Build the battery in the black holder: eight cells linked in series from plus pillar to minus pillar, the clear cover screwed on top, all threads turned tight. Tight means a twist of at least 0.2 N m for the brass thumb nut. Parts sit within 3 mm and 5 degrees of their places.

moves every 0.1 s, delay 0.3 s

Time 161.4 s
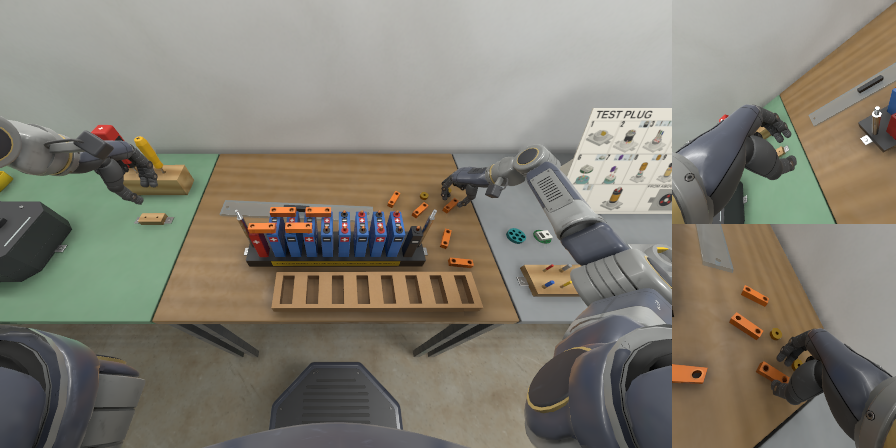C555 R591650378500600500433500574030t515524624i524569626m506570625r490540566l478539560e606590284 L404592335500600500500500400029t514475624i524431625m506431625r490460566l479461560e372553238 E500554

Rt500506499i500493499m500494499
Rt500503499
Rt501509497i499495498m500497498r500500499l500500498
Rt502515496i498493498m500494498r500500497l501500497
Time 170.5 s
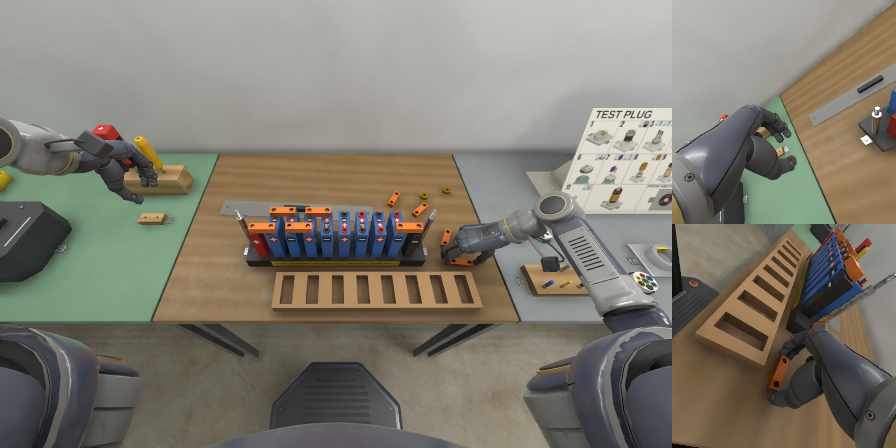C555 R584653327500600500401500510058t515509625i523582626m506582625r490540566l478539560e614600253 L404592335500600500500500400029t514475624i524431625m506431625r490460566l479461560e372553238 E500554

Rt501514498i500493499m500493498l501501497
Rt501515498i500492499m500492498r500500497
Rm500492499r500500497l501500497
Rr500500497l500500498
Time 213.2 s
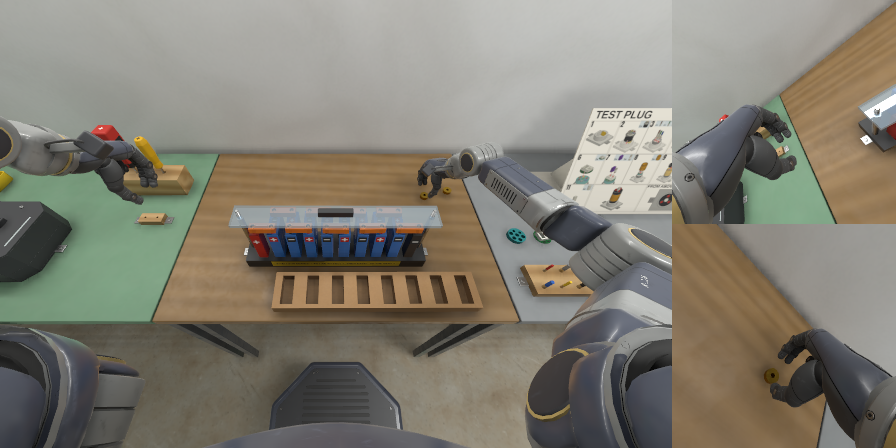C555 R572648388500600500480500598040t514519624i524575626m507574626r490541566l479539560e605584290 L404592335500600500500500400029t514475624i524431625m506431625r490460566l479461560e372552238 E500554

R500503499t500511501i500488500
Rt500507500i500494500m500494500
Rt500502499m500498499
Rt500507498i500498499m499495498r500500499l500500499
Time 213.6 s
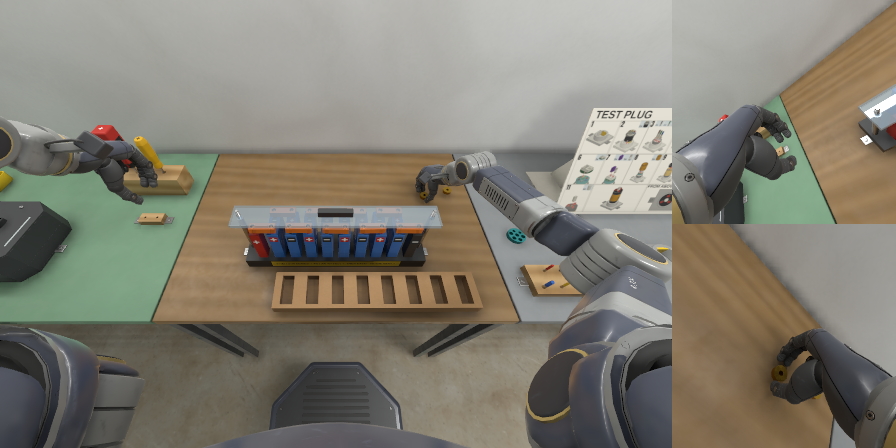C555 R571654388500600500480500598026t515525625i524567626m507566626r490541566l479539560e603587290 L404592335500600500500500400029t514475624i524431625m506431625r490460566l479461560e372552238 E500554

Rt501512496i499495498m499493497r500500497l500500497
Rt501515496i499493498m499491497
Rt501512497i499496499m500493497r500500497l501500497
Rt500508498r500500497l501501498
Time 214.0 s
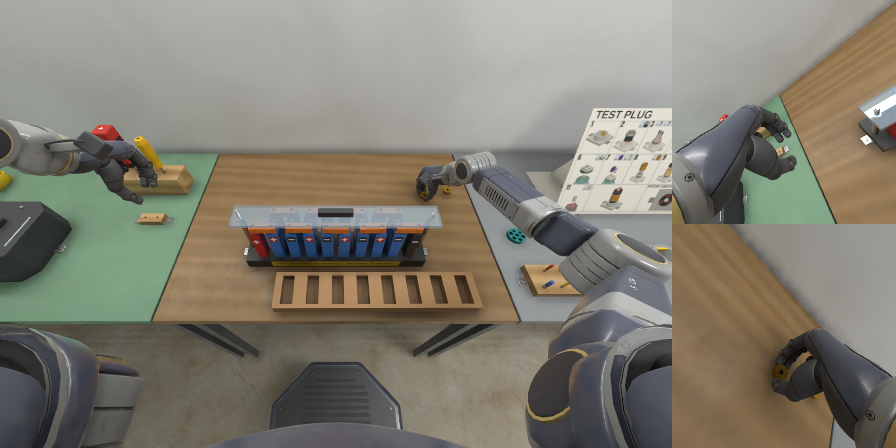C555 R572654388500600500480500598020t515528625i524563625m506564626r490541566l479539559e603587290 L404592335500600500500500400029t514475624i524431625m506431625r490460566l479461560e372552238 E500554

Rl501501498
R500497499m500494498r500500497l500500498
R500486499500499500500t499509498i500497499l500500498
R499473499500498500500
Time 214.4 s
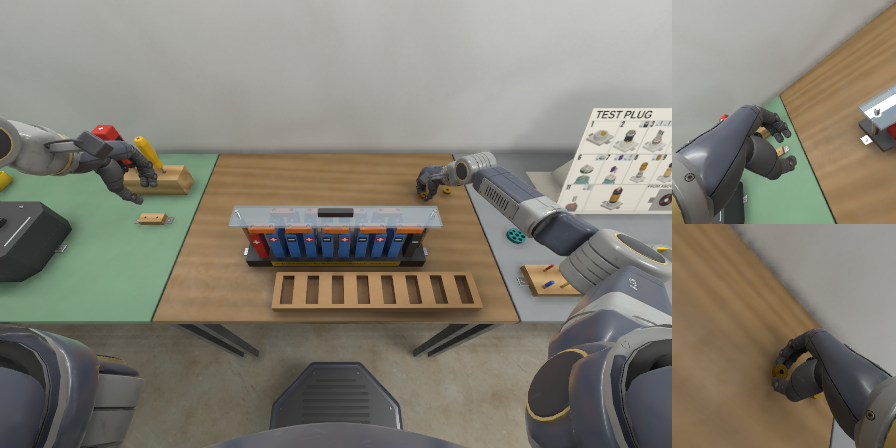C555 R572654388500600500480500598019t516529624i523562625m506563626r490540562l479540556e603587290 L404592335500600500500500400029t514475624i524431625m506431625r490460566l479461560e372552238 E500554

R491464495501496500500r500501497l500501498e508482501
R481461491500494500500e508480501
R469466486500494500500e504485503
R459474483500494500500r500501498l500501499e500489505
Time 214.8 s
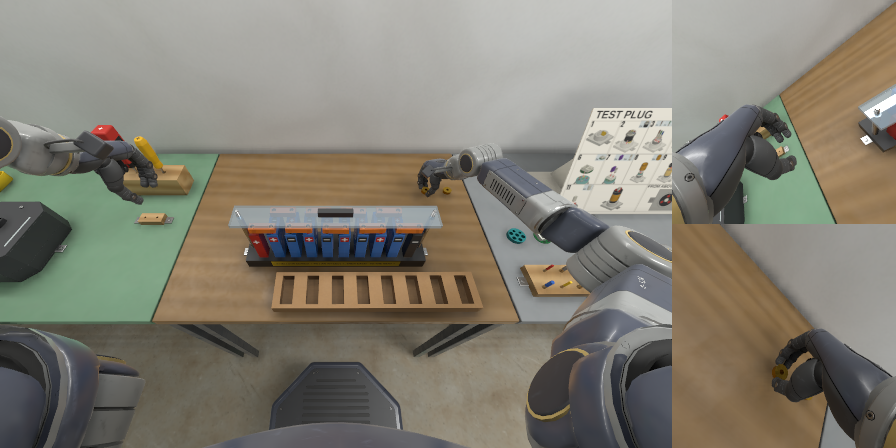C555 R571646388500600500478500598019t515528624i524562625m506564626r490540559l479540553e604585290 L404592335500600500500500400029t514475624i524431625m506431625r490460566l479461560e372552238 E500554

R455481481500494500500t500511497i499497499m500493497l500501499e497491507
R454484480500494500500t501512497i499496499r500501499e495491509
R454485480500494501500t500511497i499497499r499501499
R454485481500494501500t500512497i499496499
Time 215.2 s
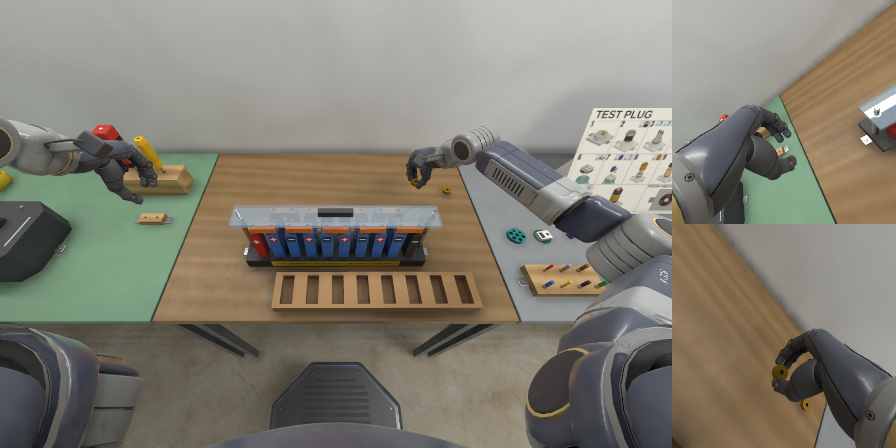C555 R556633382500600501469500595019t515528624i524562625m506564626r490542557l478541552e607578291 L404592335500600500500500400029t514475624i524431625m506431625r490460566l479461560e372552238 E500554

R453485481499494500500t500511497i499497499
R454485480499495500500t500509497m500494497r500501500e485490517
R454485480500495500500e485490516
R454485480500494500500t500509498e480492518
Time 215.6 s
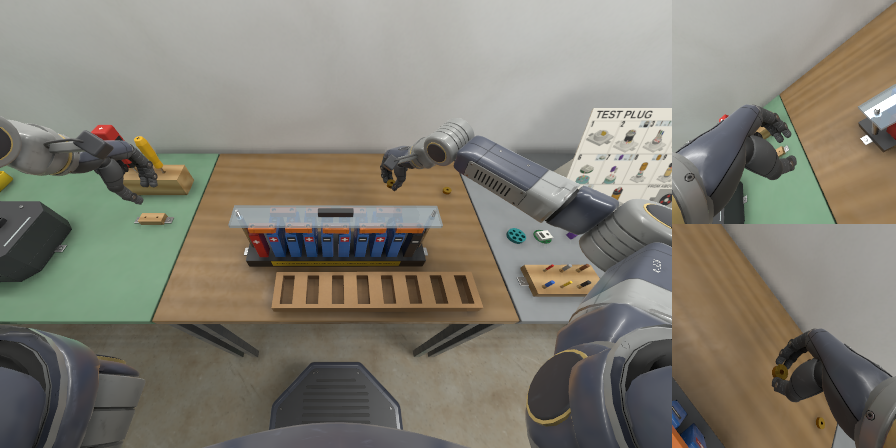C555 R536626374500600500461500592019t515529624i523562625m506563626r490543556l478542551e604575295 L404592335500600500500500400029t514475624i524431625m506431625r490460566l479461560e372552238 E500554

R454485480500494500500m500494498e478493518
R454485481500494501500e476492518
R454485480500495501500e473493518
R455486480500495500500e470491518
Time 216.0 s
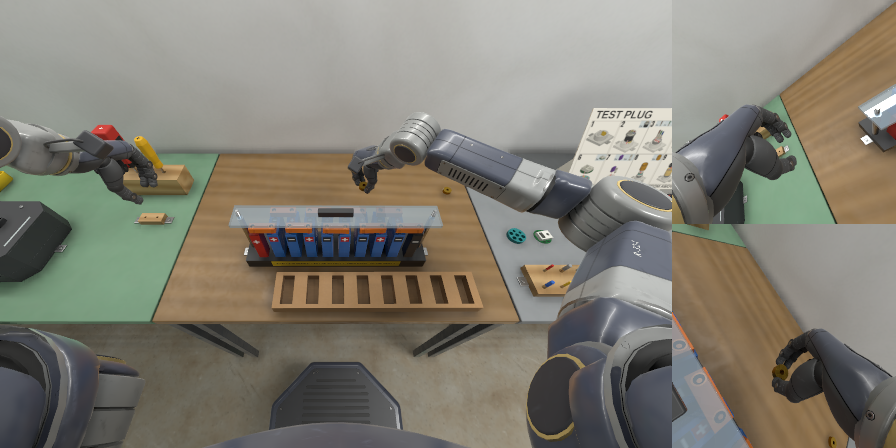C555 R515620366500600500453500588019t515528624i523562625m506563625r490543556l478542551e597571302 L404592335500600500500500400029t514475624i524431625m506431625r490460566l479461560e373552238 E500554

R454485480500494500500e468491517
R454485481500494501500e468491515
R455485480500494501500
R455485480500494500500
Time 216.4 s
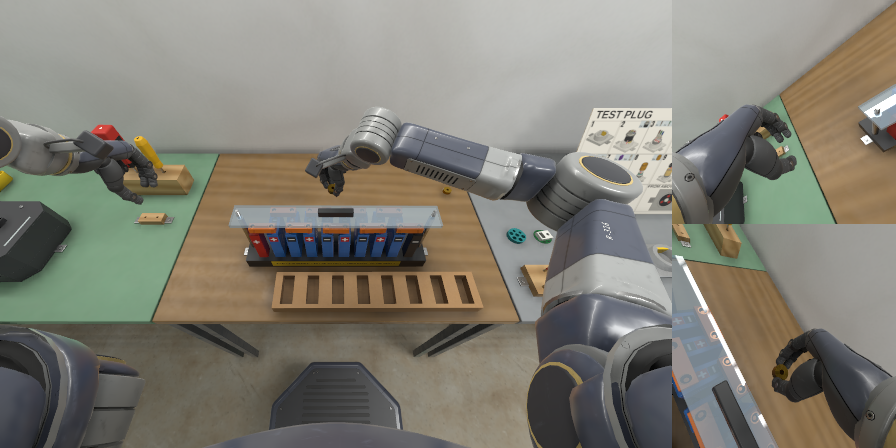C555 R495614357500600500446500584019t515528624i523562625m507564625r490543556l478542551e586568310 L404592335500600500500500400029t514475624i524431625m506431625r490460566l479461560e373552238 E500554

R455485480500495500500
R455485480500495500500e459491508
R455485480501495500500e459487506
R454486481501494501500e459490502
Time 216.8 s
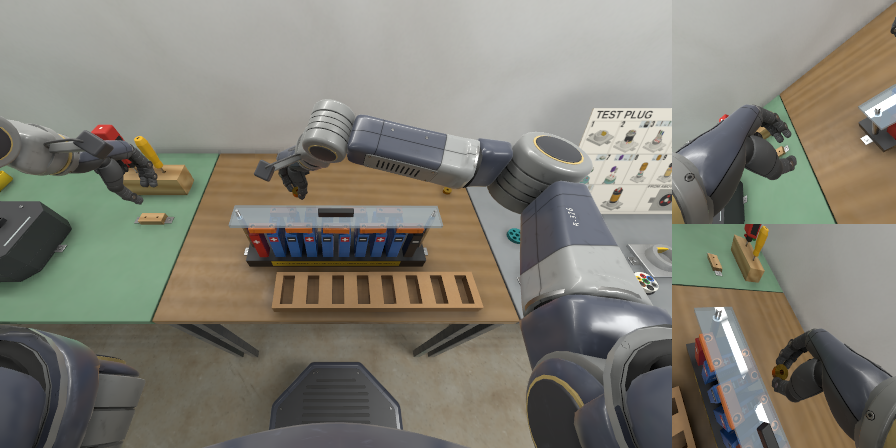C555 R475608349500600500439500579019t515528624i523562625m507564625r490543556l478542551e571564316 L404592335500600500500500400029t514475624i524431625m506431625r490460566l479461560e373552238 E500554

R455488480500494501500e458493501
R459492482500494501500e461496499
R473505487500495500500e475502498
R489515494
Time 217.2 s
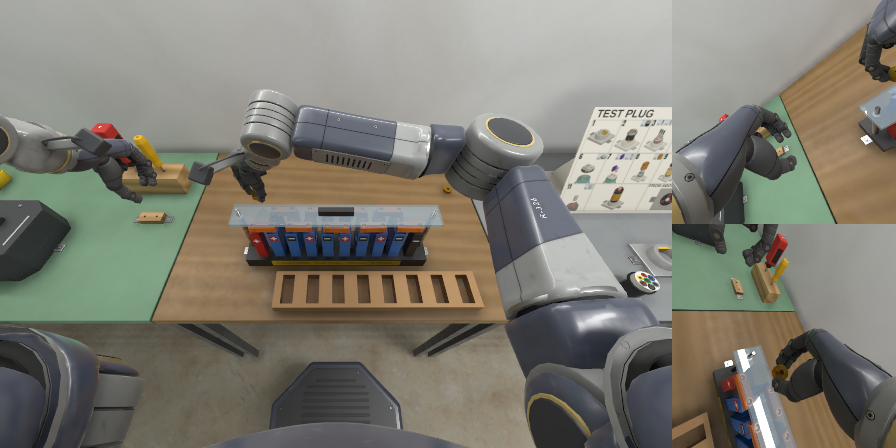C555 R454601341500600500432500574019t515528624i523562625m507564625r490543556l478542551e553559318 L404591335500600500500500400029t514475624i524431625m506431625r490460566l479461560e373552238 E500554

R499513498500499501500
hold
hold
hold
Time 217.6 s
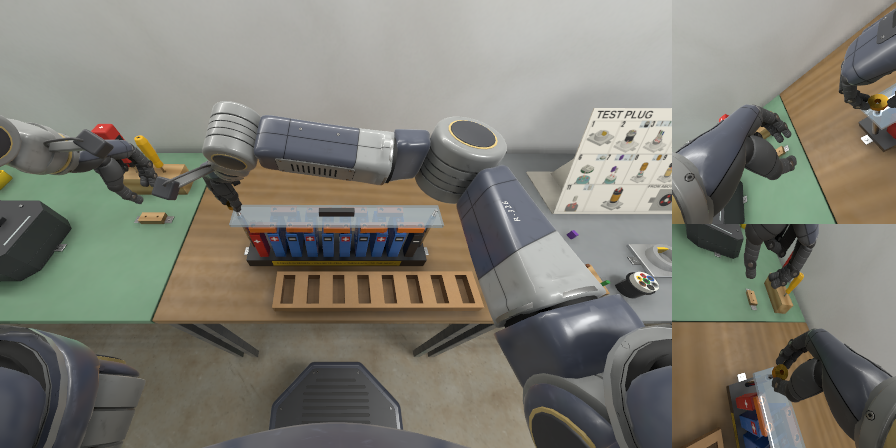C555 R444605337501600500428501570019t515528624i523562625m507564625r490543556l478542551e542559318 L405592335500600500500500400029t514475624i524431625m506431625r490460566l479461560e373552238 E500554

hold
R501499498
R502501498
R502503499
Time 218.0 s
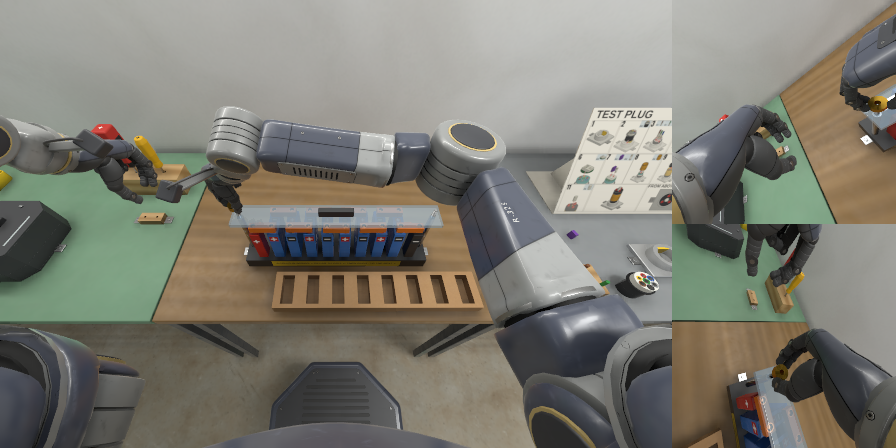C555 R444605337500600500428500570019t515528624i523562625m507564625r490543556l478542551e542560318 L404592335500600500500500400029t514475624i524431625m506431625r490460566l479461560e373552238 E500554

R501504499
R501504499
R501503499
Rt499510498i500498500
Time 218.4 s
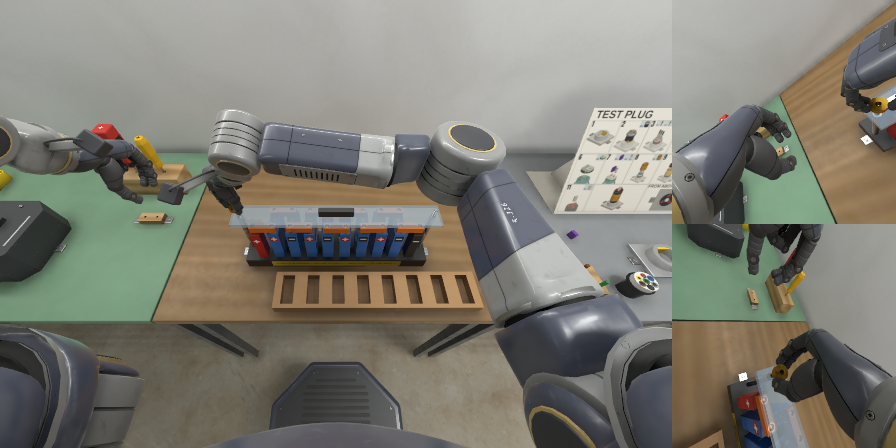C555 R444606337500600500428500570019t515528624i523562625m507564625r490543556l478542551e543561318 L404592335500600500500500400029t514475624i524431625m506431625r490460566l479461560e373552238 E500554

hold
hold
R501502498
R501505498
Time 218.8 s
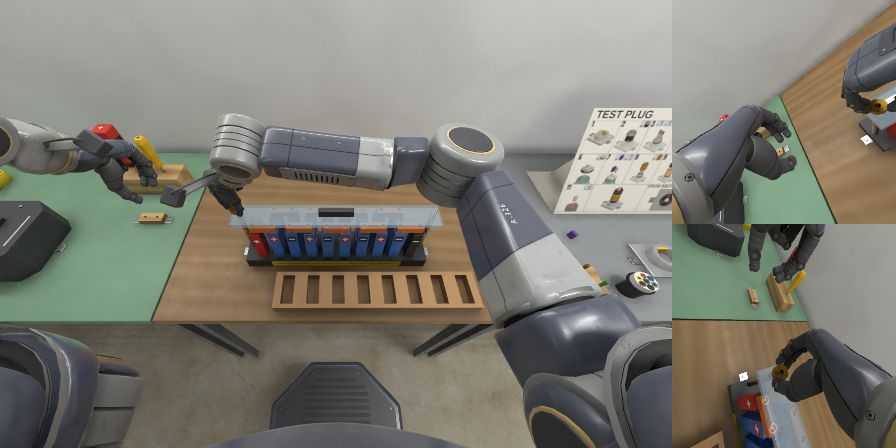C555 R444607337500600500428500570019t515528624i523562625m507564625r490543556l478542551e543562317 L404592335500600500500500400029t514475624i524431625m506431625r490460566l479461560e373552238 E500554

R501504499
hold
hold
Rt501510497
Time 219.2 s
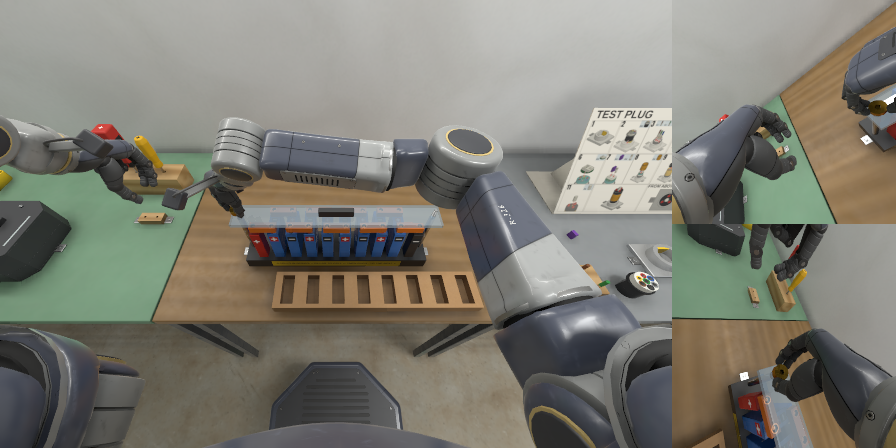C555 R444609337500600500428500570019t514528624i524562625m507564626r490543556l478542551e543562317 L404592335500600500500500400029t514475624i524431625m506431625r490460566l479461560e373552238 E500554

Rt501507498m500495498
Rt500502500i500499500m500498500
Rt500499500i500501500m500501500
R501498498t500498500i500503500m500502500
R501498498t500497500i500504500m500504500
Rt500496500i500505500m500504500
R501497499t500490500i500512500m500511500r500498503l501498502
R502486500500501500500t501491500i500511500m500510499r500499503l500499503
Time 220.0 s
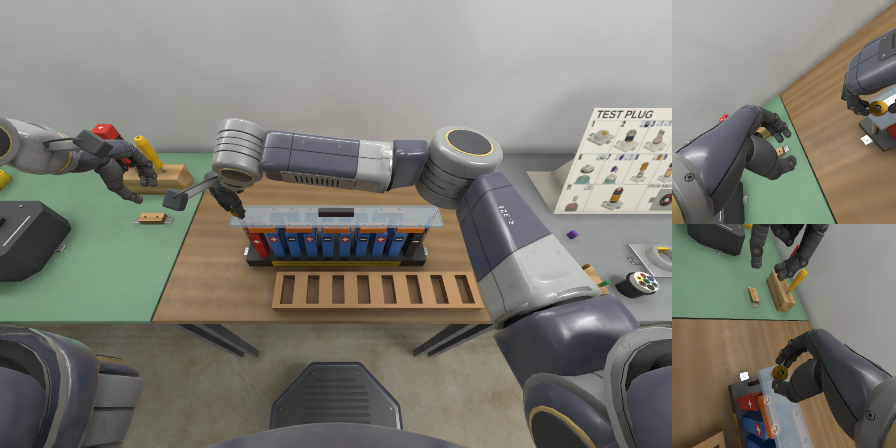C555 R444609337500600500428500570024t514526625i524564625m507566626r490543556l478542551e543563317 L404592335500600500500500400029t514475624i524431625m506431625r490460566l479461560e373552238 E500554

R505477501t501494500r500498506l501498506
R522483507501503500500r500499504e516491502
R541495514500505500500l500500503e534495503
R550504518500506500500r500500502l500500502
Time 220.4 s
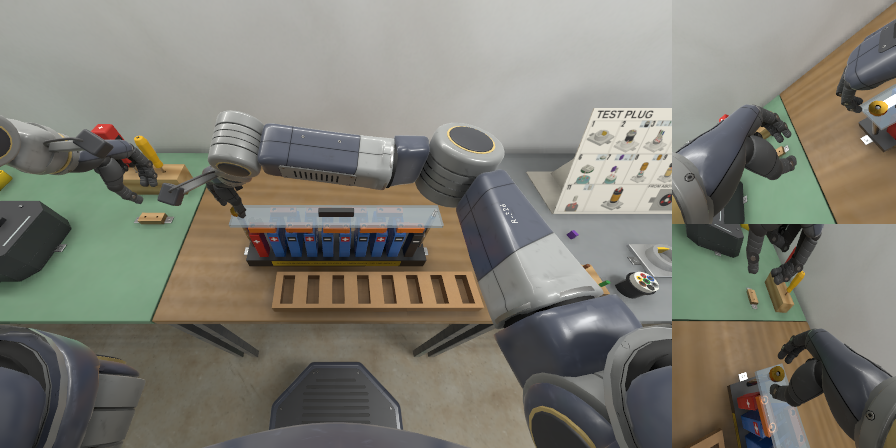C555 R444605337500600500429500570044t514517625i524576625m507576625r490542559l478541553e543561317 L404592335500600500500500400029t514475624i524431625m506431625r490460566l479461560e373552238 E500554

R552509519500506500500t500503500i500497500m500497500r500499504l500500503
R551510519500505500500t500506499i500498500m500498500l501499502
R549511518500505500500t500503500i500498500m500497500e542508492
R549511517500505499500t500504500i500498500e540505490
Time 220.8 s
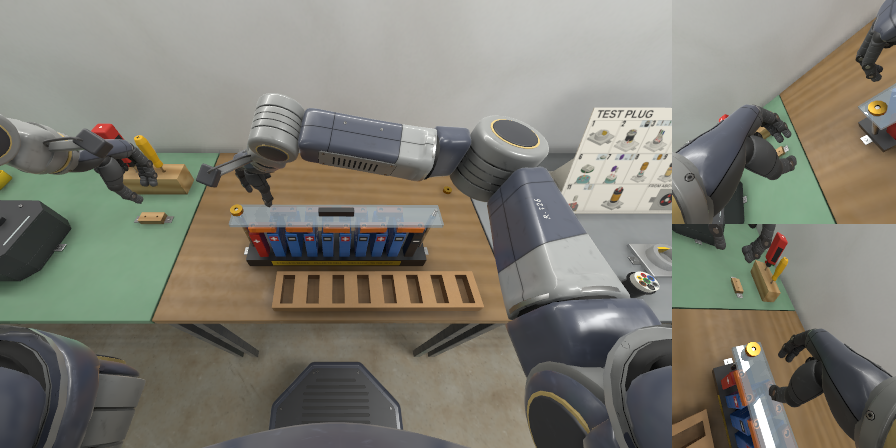C555 R461603343500600501434499575046t515516625i524577625m507578625r490541563l478540558e555559318 L404591335500600500500500400029t514475624i524431625m506431625r490460566l479461560e373552238 E500554

R550511518500505499500t500499500i500499500e538506488
R551511518500506500500e536508486
R551510519500506500500
R550510518500505500500
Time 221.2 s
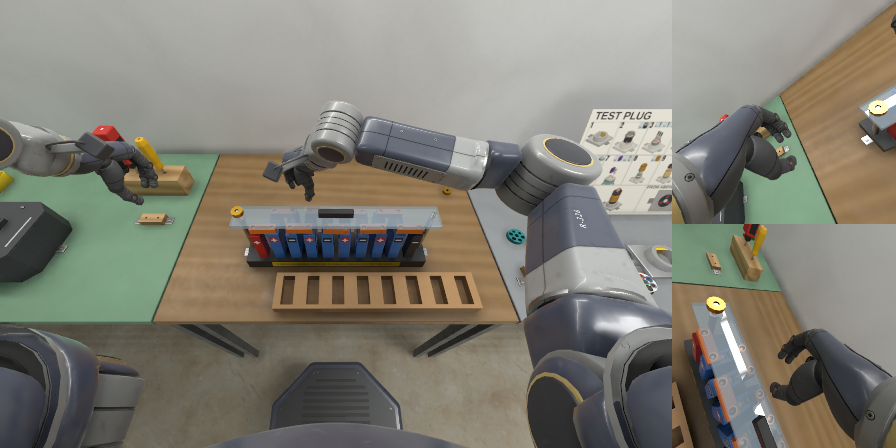C555 R483609352500600500440500580038t515521624i524574625m507575625r490540566l479539560e574564315 L404592335500600500500500400029t514475624i524431625m506431625r490460566l479461560e373552238 E500554

R550510518500505500500e529508482
R550510518500505500500e526506482
R550511518500505499500e525506481
R550510519500505500500e521507482
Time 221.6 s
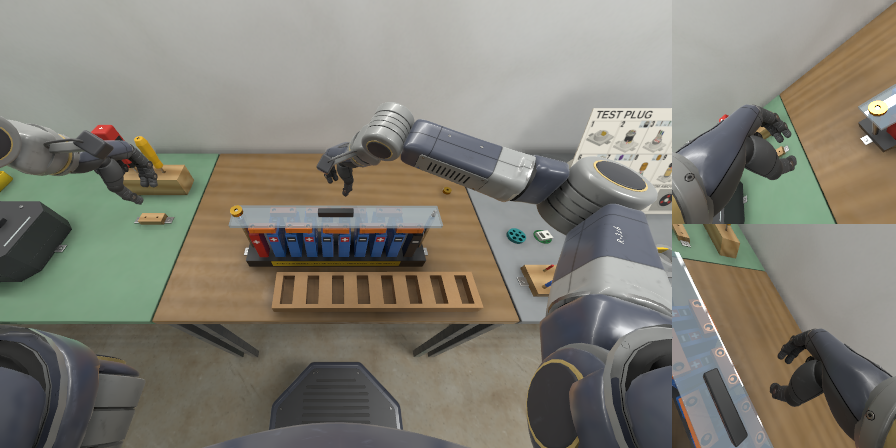C555 R504614360499600500447499585040t515519624i524574625m507574625r490540566l479539560e590568308 L404592335500600500500500400029t514475624i524431625m506431625r490460566l479461560e373552238 E500554

R550510519500506500500e518507483
R550510518500506500500e515508484
R549511518500505500500e513505486
R550510518500505500500
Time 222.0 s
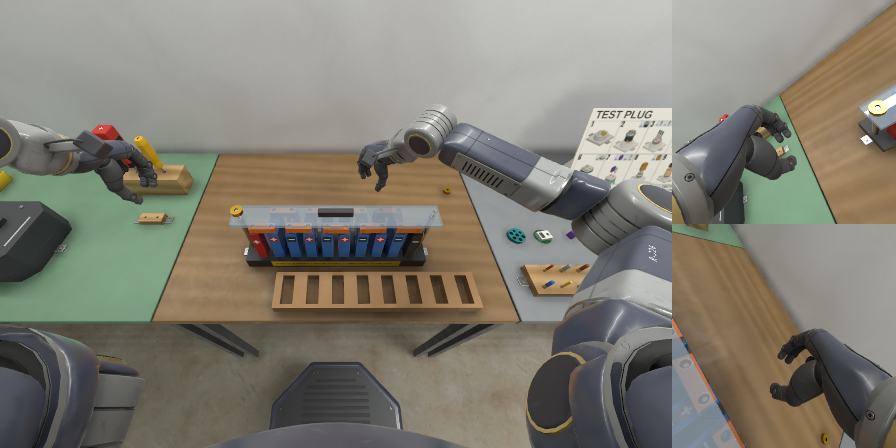C555 R526618369500600500454500589040t515519624i524574625m507574625r490540566l479539560e601571299 L404592335500600500500500400029t514475624i524431625m506431625r490460566l479461560e373552238 E500554

R550510518501505500500
R549510518501505500500
R549510518500505499500e503504495
R550511518500506500500e502502497
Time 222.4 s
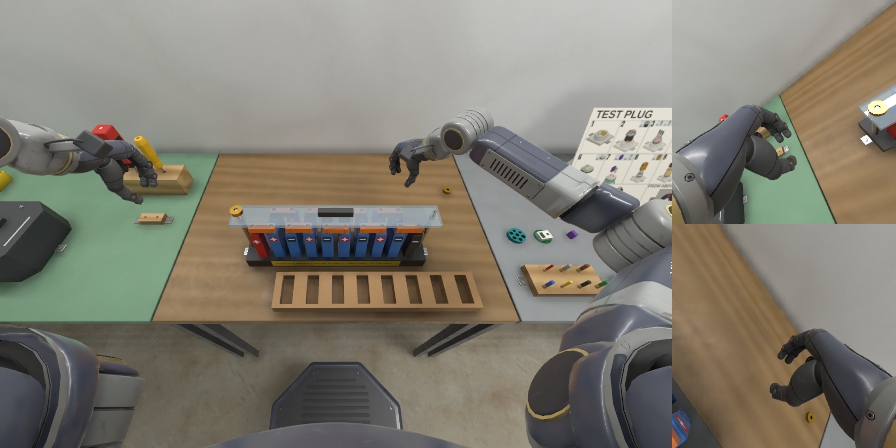C555 R545623376500600500460500592040t515519624i524574625m507574625r490540566l479539560e607573292 L404592335500600500500500400029t514475624i524431625m506431625r490460566l479461560e373552238 E500554

R550511518500506500500
R549512518500505500500
R547514518501505500500
R542521516501506499500
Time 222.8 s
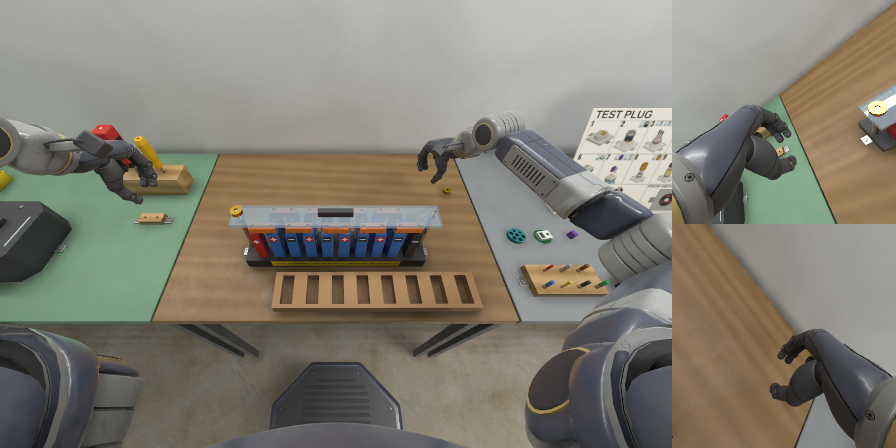C555 R569628385500600500469500595040t515519624i524574625m507574625r490540566l479539560e609576289 L404592335500600500500500400029t514475624i524431625m506431625r490460566l479461560e372552238 E500554

R535528513500506499500e488508510
R520529507500504500500e489509508
R506527501501503500500
R500516499
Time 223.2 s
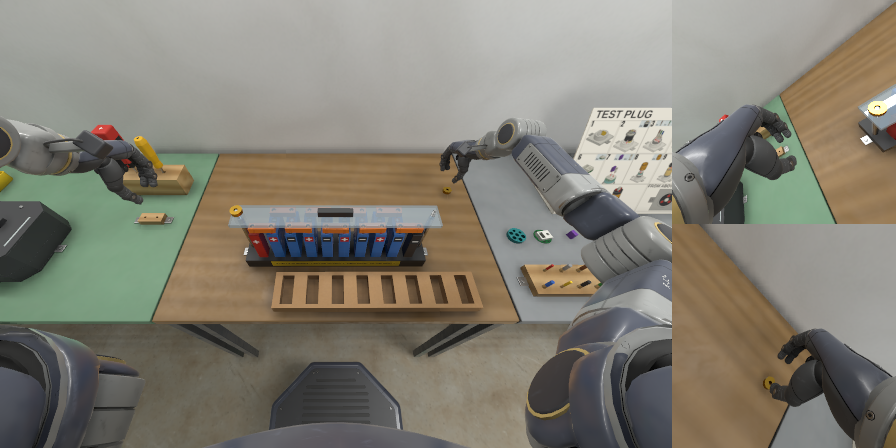C555 R589636393500600500477500597040t515519624i524574625m507574625r490540566l479539560e606580290 L404592335500600500500500400029t514475624i524431625m506431625r490460566l479461560e372552238 E500554

hold
hold
hold
R499507499
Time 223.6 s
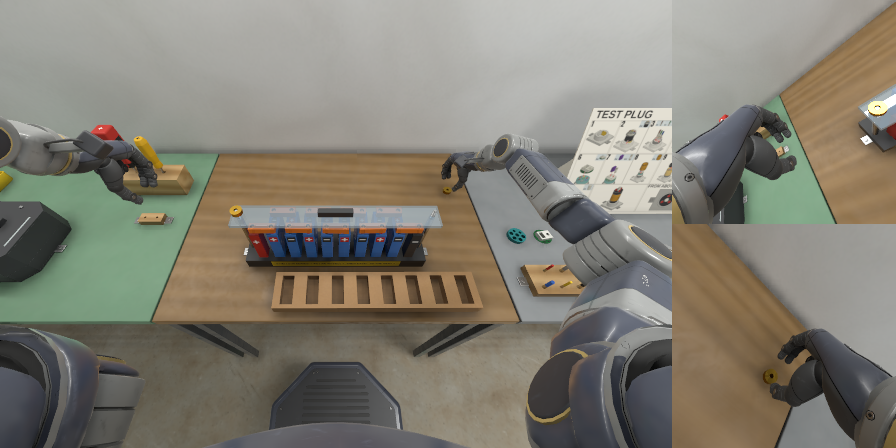C555 R592646394500600500480500598040t515519624i524574625m507574625r490540566l479539560e603584292 L404592335500600500500500400029t514475624i524431625m506431625r490460566l479461560e372552237 E500554

R499516498
R499518498499500500500
R499515498t500504500i500496500m500496500
R499508499t500512500i500488500m500488500
R500503499i500488500
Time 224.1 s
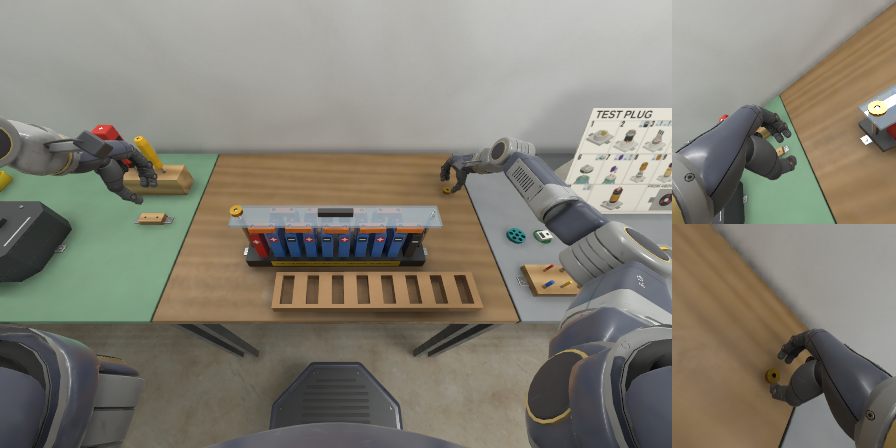C555 R592648394500600500480500598040t515519624i524574625m507574625r490540566l479539560e602586292 L404592335500600500500500400029t514475624i524431625m506431625r490460566l479461560e372552238 E500554

R500500499t500501500i500499500m500499500
Rt501505499i500498499m499499499r500501499l500500499
Rt501510497i499496498m499496498r500500497l500500497
Rt501515496i499492498m500492498r500500497l501500497
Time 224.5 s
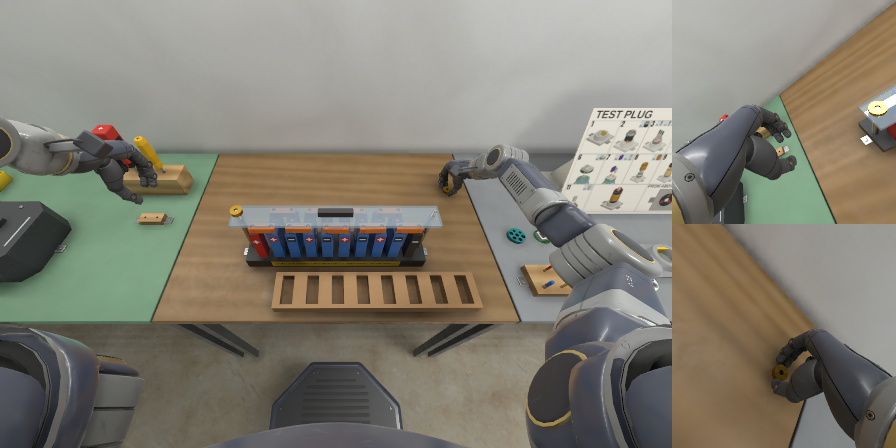C555 R592654394500600499480501598026t515526624i524567626m507567625r490540566l479539560e600588293 L404592335500600500500500400029t514475624i524431625m506431625r490460566l479461560e372552238 E500554

Rr500500497
Rt500507498i500496499m500495498r500500497l501501497
Rr500500497
Rr500500497l500500498
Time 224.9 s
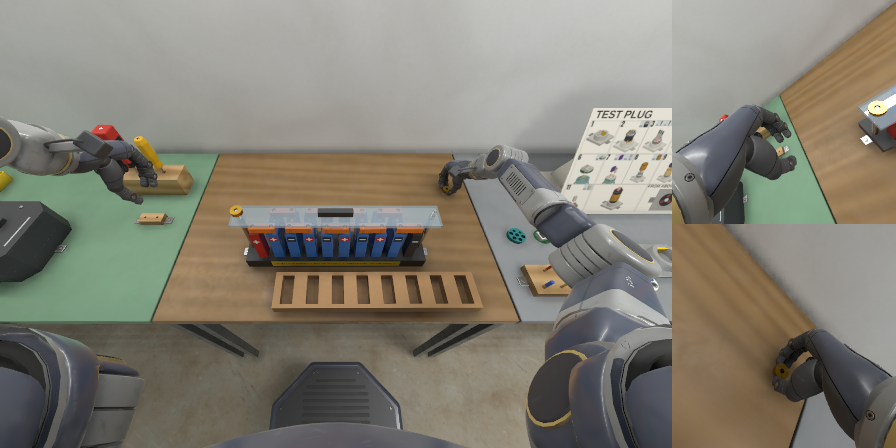C555 R592654394500600499480500598019t515530624i523563625m506565625r490540563l479539557e600588293 L404592335500600500500500400029t514475624i524431625m506431625r490460566l479461560e372552238 E500554

R500497499i499497499m500496499r500501497l500500498
R500485498
R498472496501499500500e511487498
R492464486501498500500r500501498l500501498
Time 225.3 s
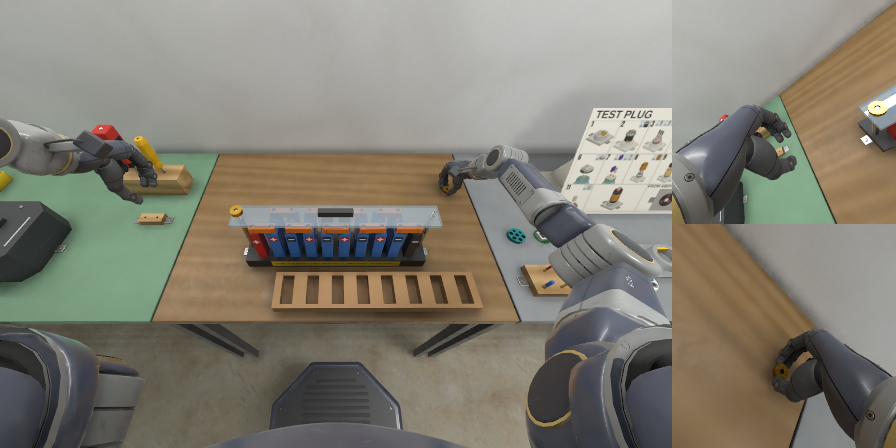C555 R592654394500600499480500598019t515530624i524562625m506565625r490540560l479540554e600588293 L404592335500600500500500400029t514475624i524431625m506431625r490460566l479461560e372552238 E500554

R484462473500497500500
R479464465500496500500
R477467463500496500500t500510498i499496499m500494498r499501499l500501499e521488476
R476469462499497500500t500511497i499495499e518486478
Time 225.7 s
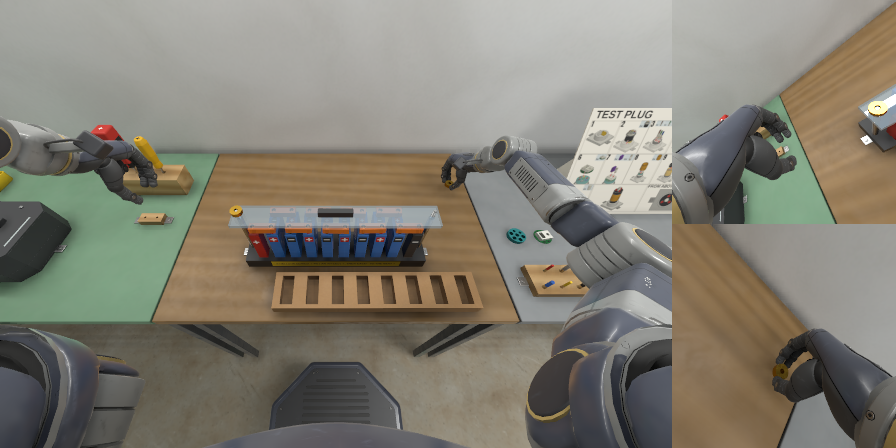C555 R590644391500600500478500598019t515530624i524563625m506565625r490541558l479540552e606583289 L404592335500600500500500400029t514475624i524431625m506431625r490460566l479461560e372552237 E500554

R476471462499497500500t500512497m500493498r499502499e515487480
R476471462499496500500i499494499e513488481
R475470461499496501500m500492497e511488483
R475469462500497501500t501512497e510487484
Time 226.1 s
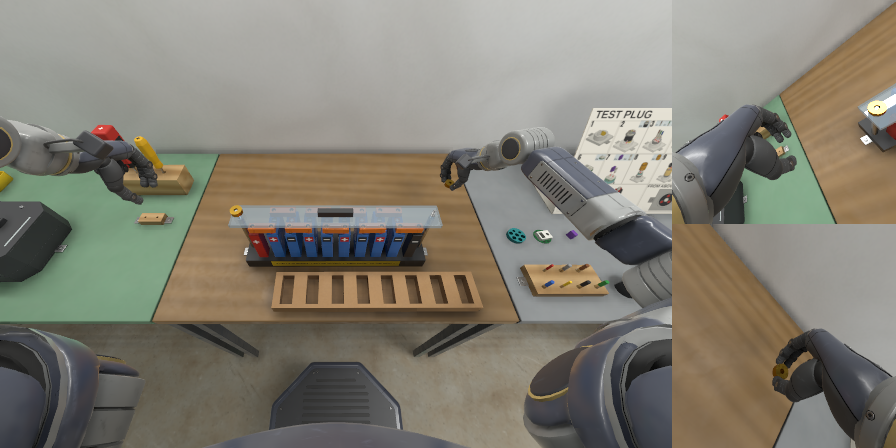C555 R580630376501600501474500596019t515530624i523563625m506565625r490542556l478541551e616578278 L404592335500600500500500400029t514475624i524431625m506431625r490460566l479461560e372552238 E500554

R476470462500497500500e508485487
R476470461499497500500e507486488
R475470461499496501500e506486489
R475472462500496501500e503486493
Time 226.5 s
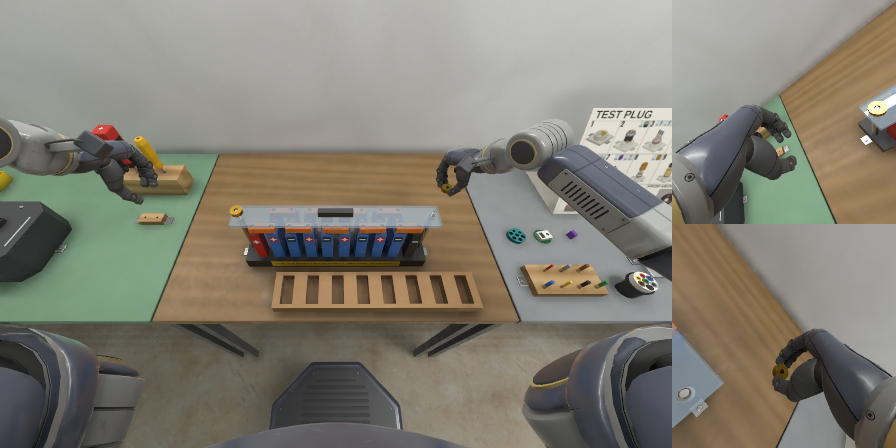C555 R570617360500600501469499595018t515530624i523562625m507565625r490543556l478542551e621573270 L404592335500600500500500400029t514475624i524431625m506431625r490460566l479461560e372552238 E500554

R476477464500496500500e504488493
R484494475
R493511488499498501500
R498512497
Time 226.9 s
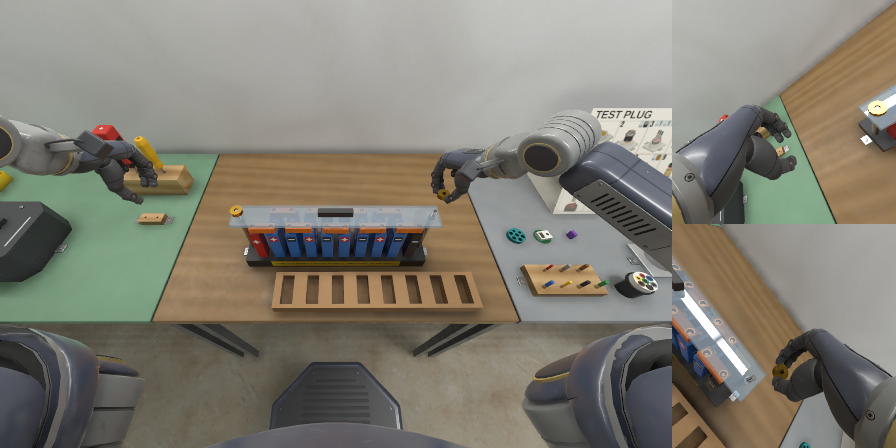C555 R559604344500600501464499593018t515530624i523562625m507565625r490543556l478542551e624566265 L404592335500600500500500400029t514475624i524431625m506431625r490460566l479461560e372552238 E500554

hold
Rt499508498i500497499m499495498
R500499498
hold
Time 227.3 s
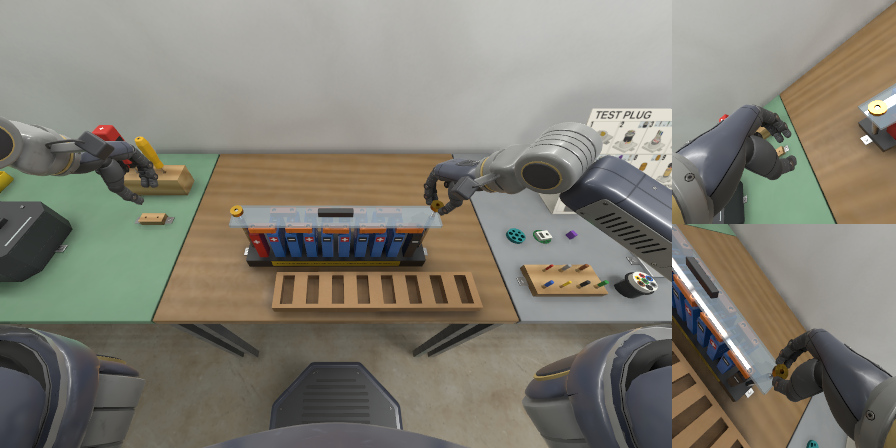C555 R555606337500600500461500592018t515530624i523562625m507565625r490543556l478542551e624568263 L404592335500600500500500400029t514475624i524431625m506431625r490460566l479461560e372553238 E500554

R500499498t500509498
R500500497
hold
R501501499
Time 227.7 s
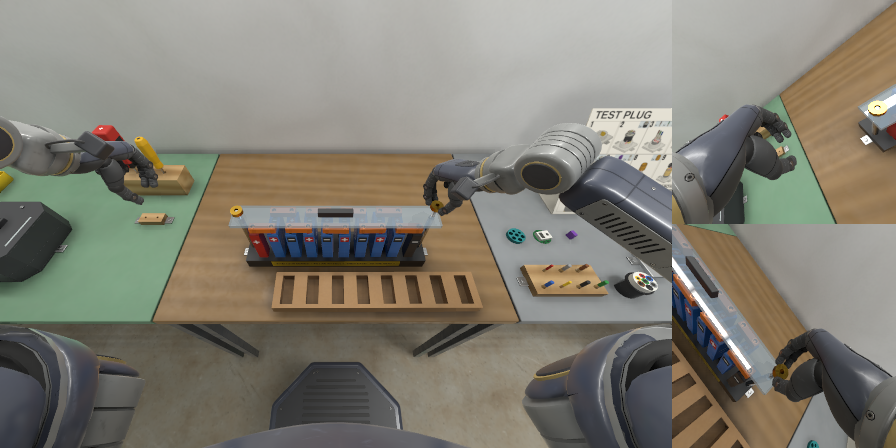C555 R555606337500600500461500592019t515529624i524562625m506565625r490543556l478542551e624568263 L404592335500600500500500400029t514475624i524431625m506431625r490460566l479461560e372553238 E500554

R500502499
R500503499
R500504499
R501504499
